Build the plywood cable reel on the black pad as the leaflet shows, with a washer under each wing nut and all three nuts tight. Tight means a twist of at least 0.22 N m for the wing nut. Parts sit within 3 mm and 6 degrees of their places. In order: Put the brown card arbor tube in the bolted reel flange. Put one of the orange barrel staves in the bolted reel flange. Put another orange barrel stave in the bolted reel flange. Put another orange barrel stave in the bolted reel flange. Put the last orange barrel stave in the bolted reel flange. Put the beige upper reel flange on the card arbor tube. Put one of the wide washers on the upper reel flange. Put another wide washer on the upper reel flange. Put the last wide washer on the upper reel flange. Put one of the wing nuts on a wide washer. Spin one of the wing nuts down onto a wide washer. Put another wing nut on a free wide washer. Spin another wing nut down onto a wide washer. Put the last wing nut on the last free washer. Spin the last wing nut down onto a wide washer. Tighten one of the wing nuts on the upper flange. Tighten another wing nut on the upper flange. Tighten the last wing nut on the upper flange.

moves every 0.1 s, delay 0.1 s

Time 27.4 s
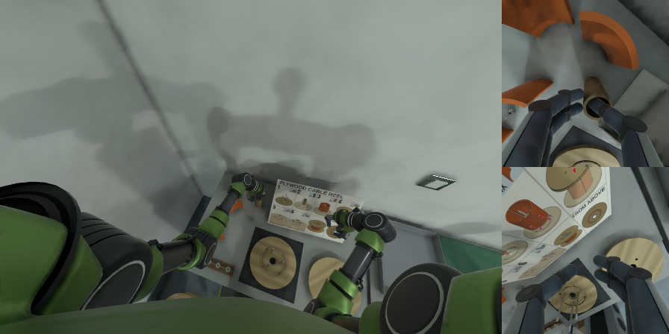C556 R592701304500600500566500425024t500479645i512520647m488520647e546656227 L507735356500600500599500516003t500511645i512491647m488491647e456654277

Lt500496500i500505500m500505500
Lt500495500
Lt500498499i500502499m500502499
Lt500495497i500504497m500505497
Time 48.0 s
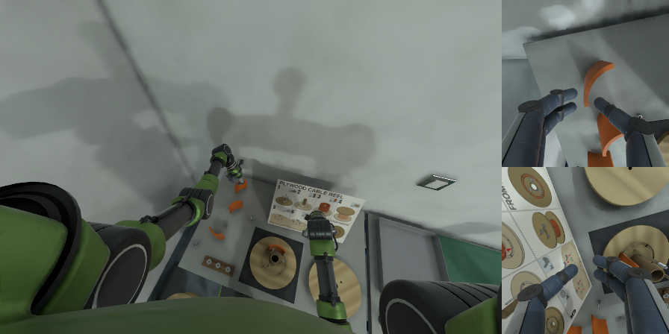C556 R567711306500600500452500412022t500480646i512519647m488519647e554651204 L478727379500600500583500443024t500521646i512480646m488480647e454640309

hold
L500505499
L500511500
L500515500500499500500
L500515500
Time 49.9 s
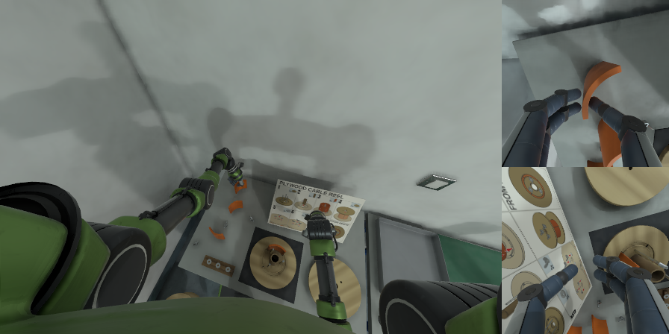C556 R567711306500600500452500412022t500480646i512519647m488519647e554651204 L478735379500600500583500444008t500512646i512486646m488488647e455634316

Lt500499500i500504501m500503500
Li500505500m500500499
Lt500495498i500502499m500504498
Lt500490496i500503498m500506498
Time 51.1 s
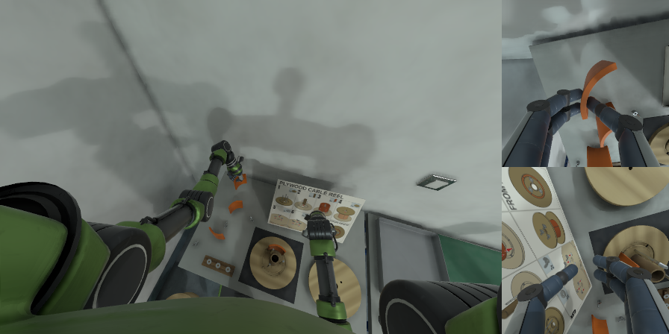C556 R567711306500600500452500412022t500480646i512519647m488519647e554651204 L479719380500600500583500444002t500508645i512488646m488490647e454641307

L510445454500491501500
L514466434499487501500
L517482421499485501500
L519492415499484500500
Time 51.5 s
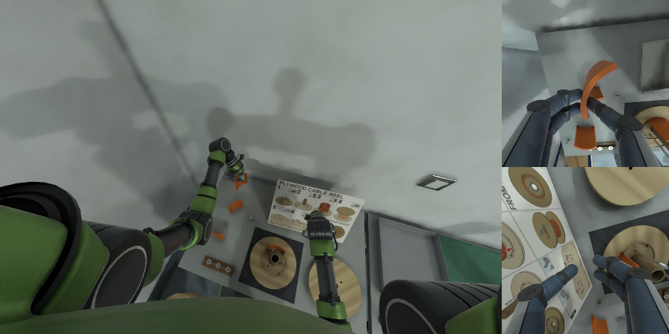C556 R567711306500600500452500412022t500480646i512519647m488519647e554651204 L482702366499600501588501453002t500508645i512488646m488490647e453649291

L519496413499483500500
L519498413500483500500
L519499413500483500500
L519499414500483500500
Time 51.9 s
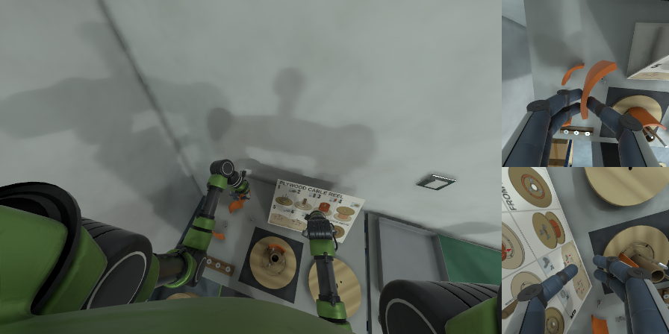C556 R567711306500600500452500412022t500480646i512519647m488519647e554651205 L488701339498600501595502470002t500508645i512488646m488490647e450657265

L519499414500483500500
L519499414500483500500
L518499414500483500500
L519502415500483500500
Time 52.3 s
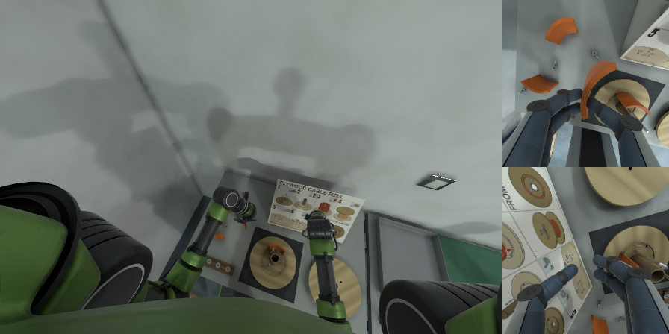C556 R567711307500600500452500412022t500480646i512519647m488519647e554651205 L495701311497600501599503488002t500508645i512488646m488490647e440656240

L520507417500484500500
L524521427500486500500
L528540443500490499500
L531554461
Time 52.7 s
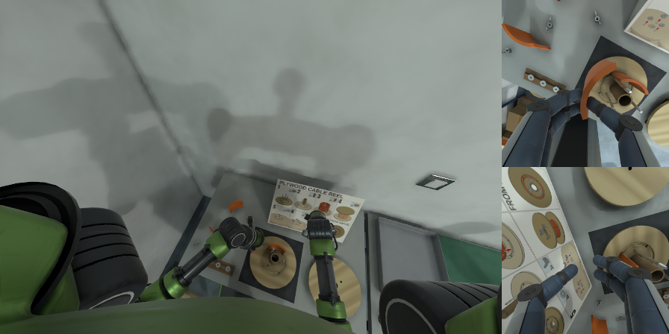C556 R567711307500600500452500412022t500480646i512519647m488519647e555651206 L502705286496600500600504506002t500508645i512488646m488490647e420650233

R500500500 L530560476
L526554486
L520542492t500491496i500508496m500509496
L513527495
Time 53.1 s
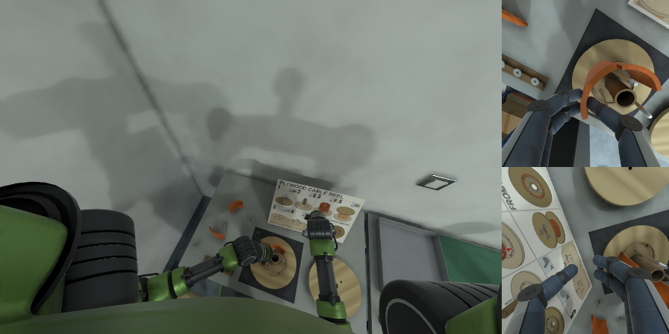C556 R567711307500600500452500412022t500480646i512519647m488519647e555651205 L511722278496600500600504509002t500508645i512488646m488490647e417651241

L507514497
hold
hold
hold
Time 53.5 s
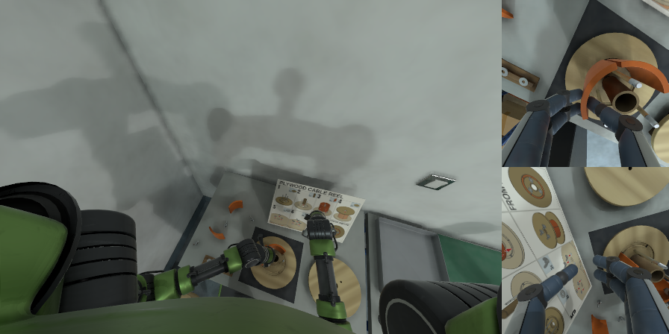C556 R567711307500600500452500412022t500480646i512519647m488519647e555651205 L513728277497600500600503509002t500508645i512489646m488490647e419652244

hold
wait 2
L500501500
hold
hold
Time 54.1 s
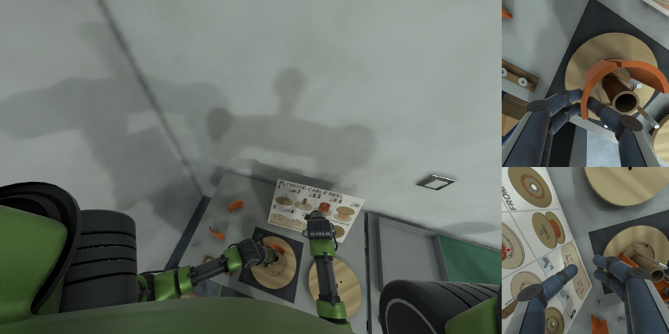C556 R567711307500600500452500412022t500480646i512519647m488519647e555651205 L513728277497600500600503509002t500508645i512489646m488490647e419652244

hold
hold
L501502501500503501500
L503504502500506501500
L503506502500506501500
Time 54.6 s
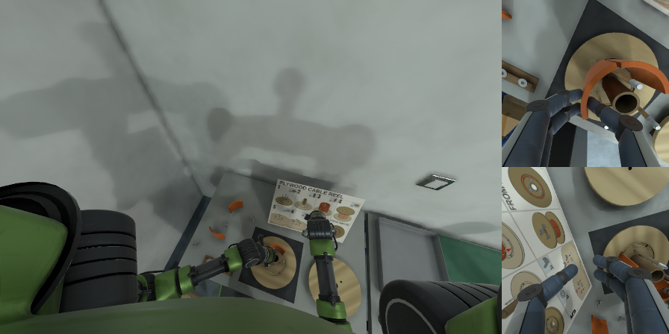C556 R567711307500600500452500412022t500480646i512519647m488519647e555651205 L513728277497600500600503507002t500508645i512489646m488490647e420652244

L502506501
L501507500
L500507500500501500500
L500507500
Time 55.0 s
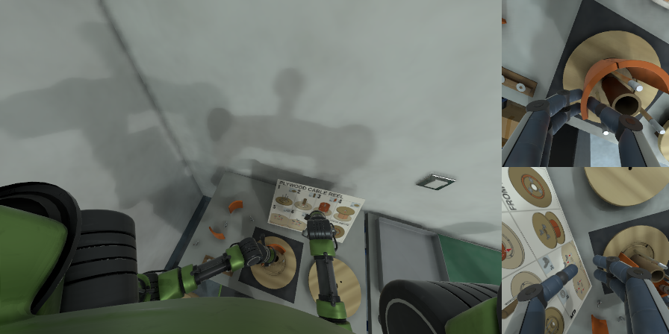C556 R567711307500600500452500412022t500480646i512519647m488519647e554651205 L514731278496600500600504503002t500508645i512489646m488490647e422653245

L501506500
L501505499
hold
hold
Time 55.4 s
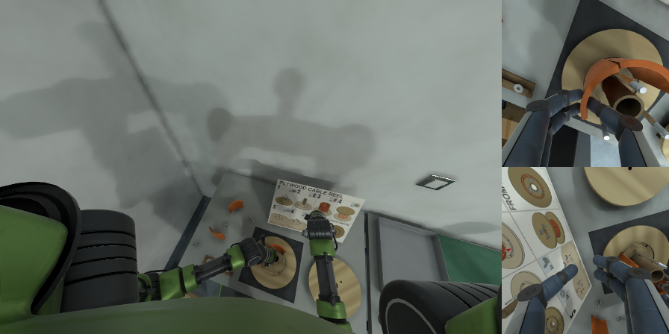C556 R567711307500600500452500412022t500480646i512519647m488519647e555651205 L514732278496600500600504502002t500508645i512489645m488489647e422653245

hold
L500496501
L500492501
L500488501
L500487500
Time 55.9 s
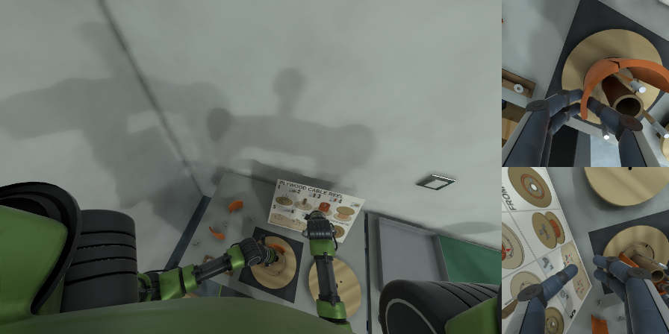C556 R567711307500600500452500412022t500480646i512519647m488519647e555651205 L514731278496600500600504502002t500508645i512489646m488489647e422653245

L500490499
hold
hold
hold
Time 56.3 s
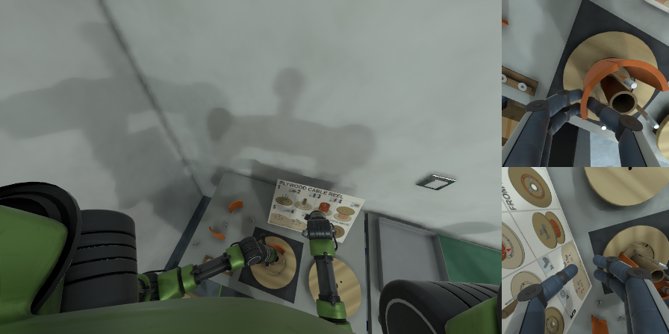C556 R567711307500600500452500412022t500480646i512519647m488519647e555651205 L514728278496600500600504503002t500508645i512489646m488489646e422653245

hold
L499502500499499500500
L499504500499499499500
L499506500
L499507500
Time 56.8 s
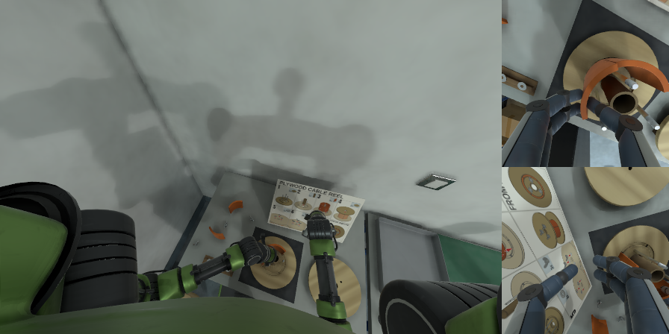C556 R567711307500600500452500412022t500480646i512519647m488519647e555651205 L514729278496600499600504503002t500508645i512489646m488489646e422653244

L499508500
L500508500
L500507499
L501506499
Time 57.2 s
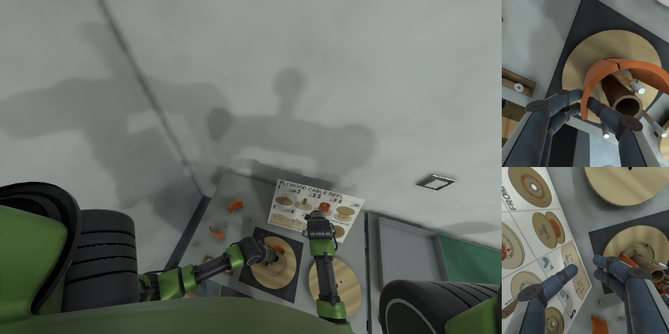C556 R567711307500600500452500412022t500480646i512519647m488519647e555651205 L514732278497600499600503503002t500508645i512489646m488489647e422653244

hold
hold
L500503501t500492497m500510496
L500501501
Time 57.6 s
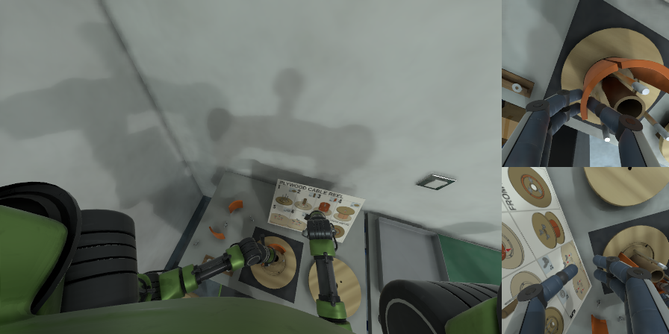C556 R567711307500600500452500412022t500480646i512519647m488519647e555651205 L514733278497600499600503503002t500508645i512489646m488489646e422653245

hold
hold
L500500500
hold
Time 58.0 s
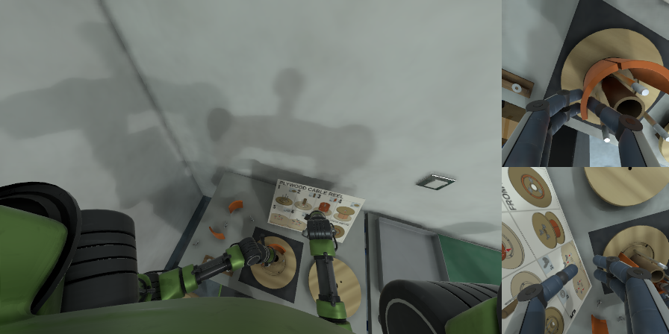C556 R567711307500600500452500412022t500480646i512519647m488519647e555651205 L514733278497600499600503503002t500508645i512489646m488490646e422653245

hold
L500500500
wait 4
Lt500494498i500505499m500507498
Lt500498499i500502499m500502499
Lt500501500i500499500m500499500
Lt500502500i500498500m500498500
Lt500504500i500497500m500497500
Lt500505500i500495500m500496500
Lt500510500i500493500m500493500
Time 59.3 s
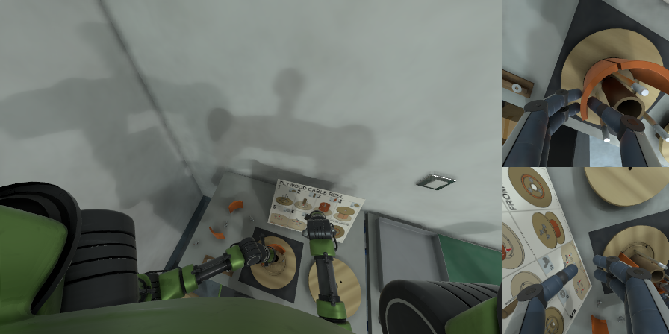C556 R567711307500600500452500412022t500480646i512519647m488519647e555651205 L514733278497600499600503503008t500511646i512486646m488487647e422653245

Lt500508500i500495500m500495500
Li500498501
hold
L500497500
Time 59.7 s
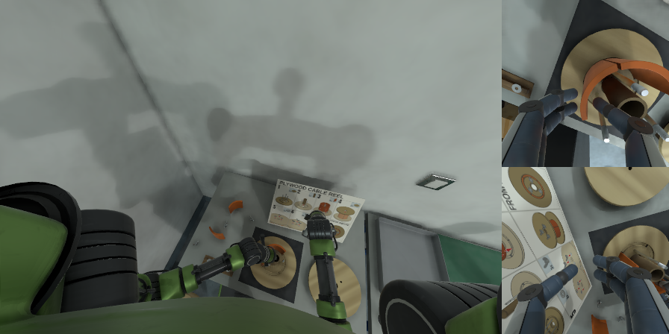C556 R567711307500600500452500412022t500480646i512519647m488519647e555651205 L514733278497600499600503503022t500520646i512481646m488481647e422653245

L500489500
L499477502
L493462509500499500500
L484453518500497500500
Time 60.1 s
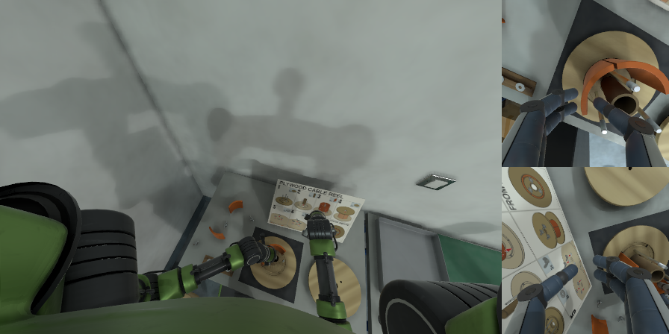C556 R567711307500600500452500412022t500480646i512519647m488519647e555651205 L514728278497600499600503503022t500520646i512481647m488481647e422653244

L470457535500495499500
L458466549501493499500
L450475559501491499500
L448479562501491499500
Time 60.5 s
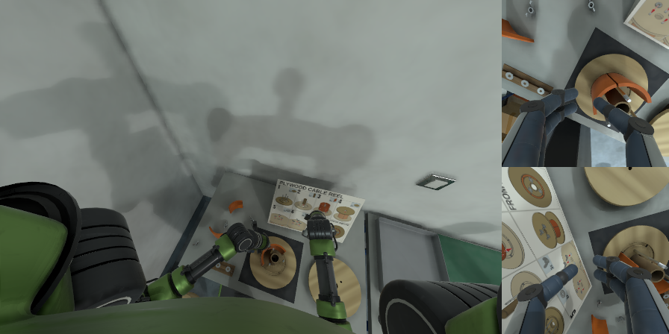C556 R567711307500600500452500412022t500480646i512519647m488519647e555651205 L503714293498600499599502511022t500520646i512481647m488481647e423651233

L450483559501492499500
L456488552501493499500
L466496540501494500500
L477503527501496500500
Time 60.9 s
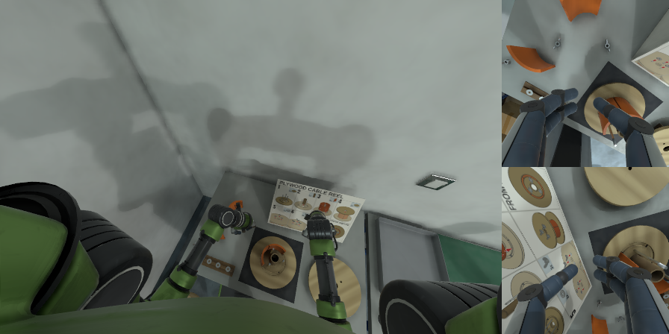C556 R567711307500600500452500412022t500480646i512519647m488519647e555651205 L490710308500600499598500518022t500520646i512481647m488481647e432652228

L487504515
L494503506
hold
hold
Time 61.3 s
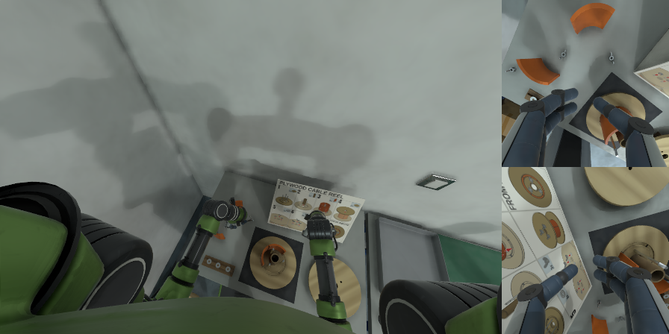C556 R567711307500600500452500412022t500480646i512519647m488519647e555651205 L485711313500600500598500521022t500520646i512481647m488481647e437653229

hold
B499500500
B491501500
B479502500
B465504500
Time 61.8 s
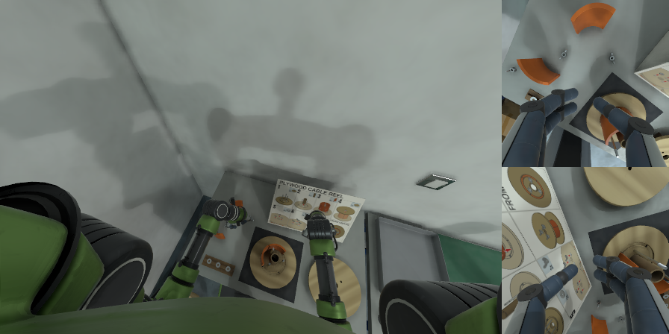C556 R567712306500600500452500412022t500480646i512519647m488519647e554651204 L485711313500600500598500521022t500520646i512481647m488481647e437653228

B454505500
B445506500
B441506500
B442506500
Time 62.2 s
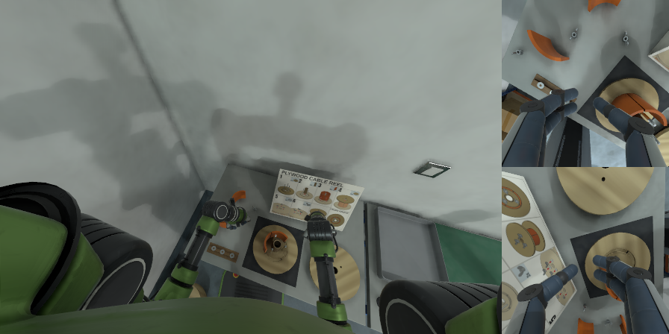C556 R567711305500600500452500412022t500480646i512519647m488519647e554651203 L485711312500600500598500521022t500520646i512481647m488481647e436653227

B446505501
B454505501
B464504500
B477502500
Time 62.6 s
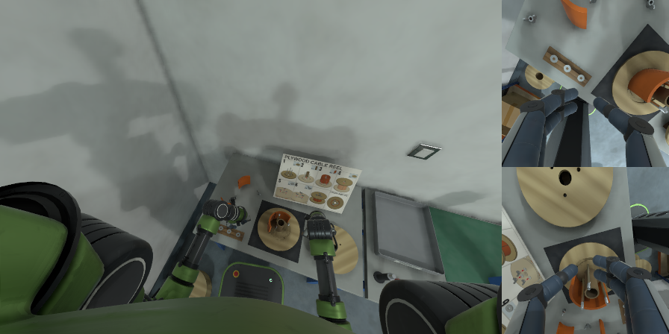C556 R567711307500600501452500412022t500480646i512519647m488519647e555651207 L485711314500600500598500521022t500520646i512481647m488481647e438653231

B491501500
B508504500
B524509500
B536515500
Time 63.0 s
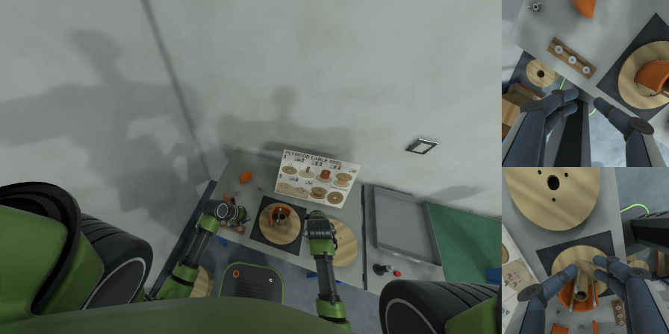C556 R567711309500600501452501412022t500480646i512519647m488519647e555651209 L485711315500600501598500521022t500520646i512481647m488481647e437653233

B541518500
B539517500
B530512500
B515506500
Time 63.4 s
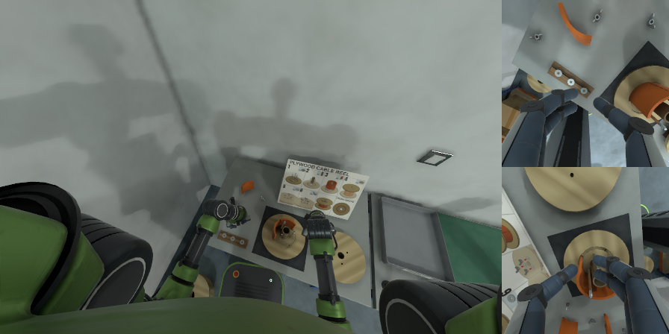C556 R567712305500600500452500412022t500480646i512519647m488519647e555651203 L486712312500600499598500521022t500520646i512481647m488481647e438653228

hold
hold
hold
hold
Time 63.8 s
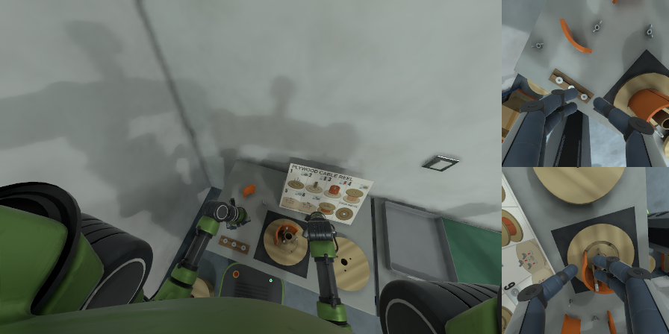C556 R567711305500600500452500412022t500480646i512519647m488519647e555651203 L485711312500600500598500521022t500520646i512481647m488481647e437653228

hold
hold
hold
hold
